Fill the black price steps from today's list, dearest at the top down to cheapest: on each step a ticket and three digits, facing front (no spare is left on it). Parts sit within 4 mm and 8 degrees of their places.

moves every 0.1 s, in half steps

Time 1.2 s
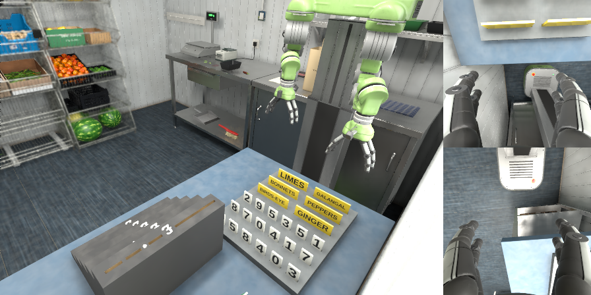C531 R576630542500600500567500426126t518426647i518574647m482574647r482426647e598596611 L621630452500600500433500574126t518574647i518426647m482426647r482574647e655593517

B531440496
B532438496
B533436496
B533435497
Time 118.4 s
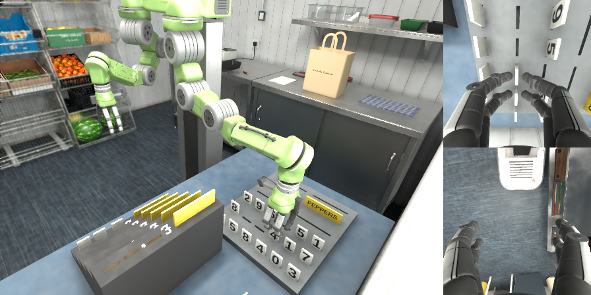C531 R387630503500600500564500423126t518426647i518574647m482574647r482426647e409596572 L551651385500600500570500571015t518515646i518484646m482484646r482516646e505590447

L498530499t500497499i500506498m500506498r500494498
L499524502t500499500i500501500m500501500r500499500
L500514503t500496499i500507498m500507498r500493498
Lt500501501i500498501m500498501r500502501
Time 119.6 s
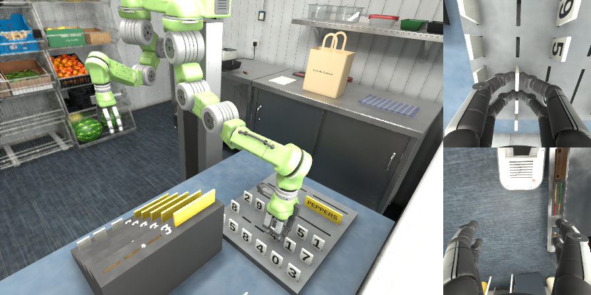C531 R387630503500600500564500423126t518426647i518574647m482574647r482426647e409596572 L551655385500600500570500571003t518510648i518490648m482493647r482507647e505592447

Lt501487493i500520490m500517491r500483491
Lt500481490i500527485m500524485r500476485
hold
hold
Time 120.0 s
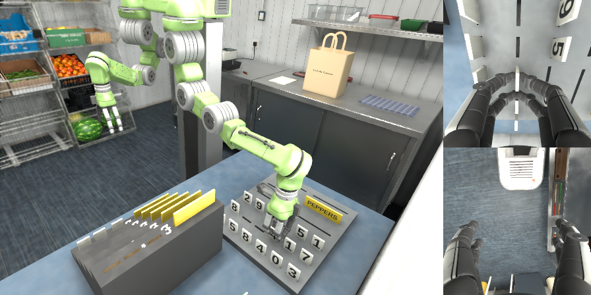C531 R387630503500600500564500423126t518426647i518574647m482574647r482426647e409596572 L551655385500600500570500571000t518508646i518492646m482495645r482505645e505592447

hold
hold
L499492502
L499484502
L499480502
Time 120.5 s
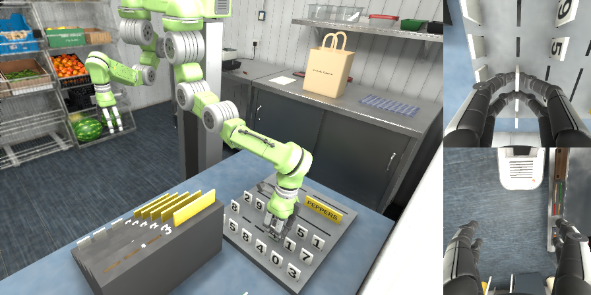C531 R387630503500600500564500423126t518426647i518574647m482574647r482426647e409596572 L551653385501600500570500571000t518508646i518492646m482495645r482505645e505591447

L499482504
L499484504
L500482503
L499478502
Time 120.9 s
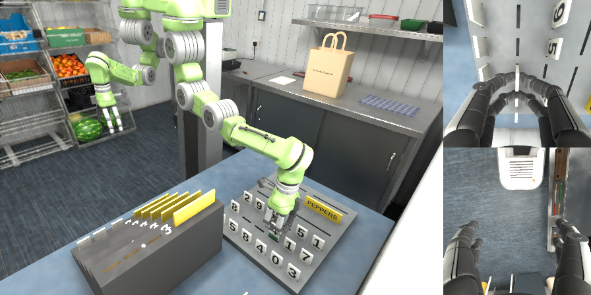C531 R387630503500600500564500423126t518426647i518574647m482574647r482426647e409596572 L551650385501600500570500571000t518508646i518492646m482495645r482505645e505590447

L499476502
L499482502
L500492503
hold
hold
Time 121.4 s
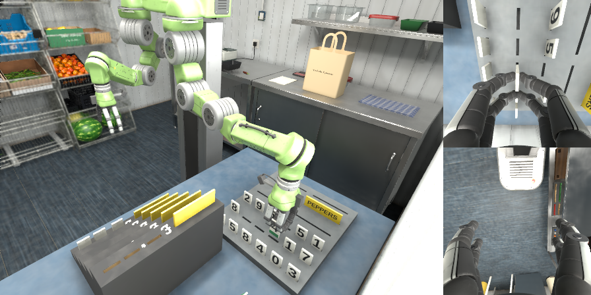C531 R387630503500600500564500423126t518426647i518574647m482574647r482426647e409596572 L551647385501600500570500571000t518508646i518492646m482495645r482505645e505589447

L488472503497508498500
L476444504493520492500
L462426503491530485500
L451424504491536483500
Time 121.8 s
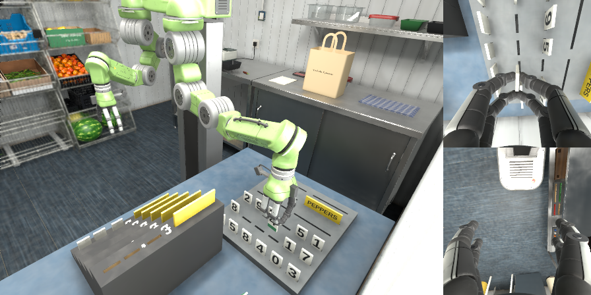C531 R387630503500600500564500423126t518426647i518574647m482574647r482426647e409596572 L547638385506600495578498562000t518508646i518492646m482495645r482505645e500589451

L439418500491540480500
L430416495489544478500
L422416492489544476500
L419418489489542476500
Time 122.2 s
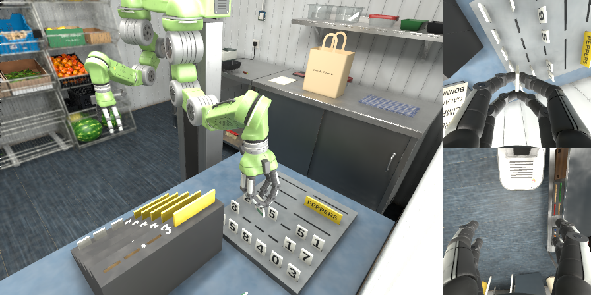C531 R387630503500600500564500423126t518426647i518574647m482574647r482426647e409596572 L533621383519597483592488536000t518508646i518492646m482495645r482505645e489590457

L416422484490542477500
L412428482490540477500
L408434478492538478500
L406440474493536479500
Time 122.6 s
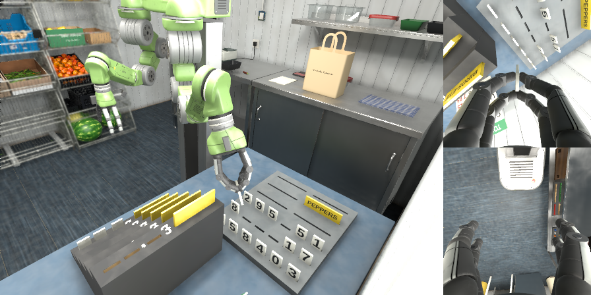C531 R387630503500600500564500423126t518426647i518574647m482574647r482426647e409596572 L514605379529591469596473510000t518508646i518492646m482495645r482505645e480591460

L404446470493534479500
L401454470495532481500
L397464469495530483500
L395474468496530486500
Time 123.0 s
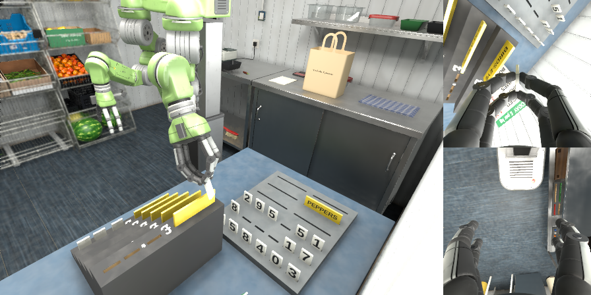C531 R387630503500600500564500423126t518426647i518574647m482574647r482426647e409596572 L494595371533585459590459489000t518508646i518492646m482495645r482505645e471590458

L393488471497530488500
L392502475499528489500
L392514485500526490500
L393526497502526491500
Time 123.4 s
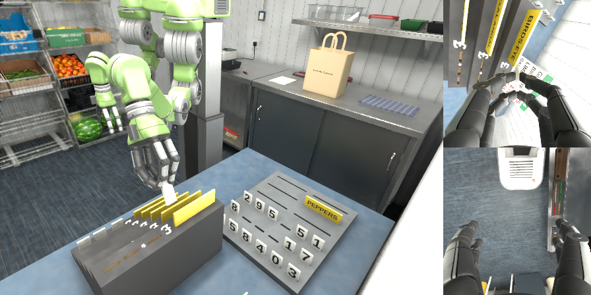C531 R386630503500600500564500423126t518426647i518574647m482574647r482426647e409596572 L470595365532582452582451471000t518508646i518492646m482495645r482505645e463591456

L397538510503526492500
L403548525505524497500
L413556538507520498500
L421562547508520499500
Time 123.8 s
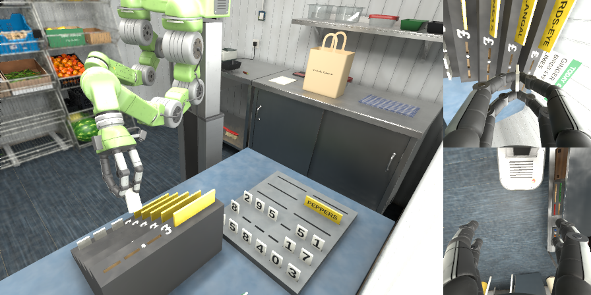C531 R386630503500600500564500423126t518426647i518574647m482574647r482426647e409596572 L449605369527582450574449456000t518508646i518492646m482495645r482505645e457595461

L432570553510520500500
L442576556513518503500
L459584549515514504500
L475588538515512504500
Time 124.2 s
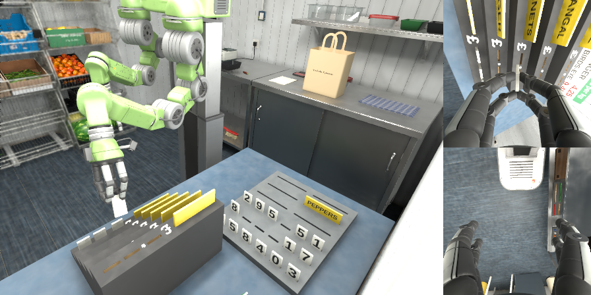C531 R386630503500600500564500423126t518426647i518574647m482574647r482426647e409596572 L437622380520586454568454443000t518508646i518492646m482495645r482505645e458601469

L489578520512510504500
L499560507509508505500
L506544499506504502500i501526485
L507532498504502501500
